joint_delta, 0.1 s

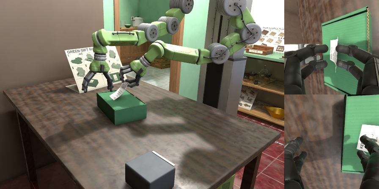R joints -16 43 24 27 32 -106 -132, 684 -38 146, 12 0 -99, -99 -2 -12, 120, tips 18 -68 147, 18 68 147, -18 67 147, -18 -67 147. L joints -25 -38 79 58 25 -66 31, 538 -43 161, 58 -38 -72, -77 5 -64, 13, tips 19 15 130, 18 -14 130, -18 -16 130, -18 18 134. Torso joints 706. Base. Camera 1003 1071 544, -43 -83 -35, -89 45 2

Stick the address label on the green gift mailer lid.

R500503496500498506497499t500501500i500500500m500500500r500500500 L498498500504493505503501t500500500i500500500m500500500r500498498
